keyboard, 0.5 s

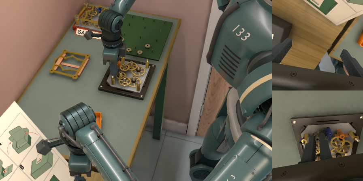R -65 884 917, 2 100 -1, 13 1 99, 10. L -113 803 464, 0 100 0, 3 0 100, 110. Base. Camera 940, 1 73 68, 100 -1 0

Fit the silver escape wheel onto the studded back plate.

R> f5 z15
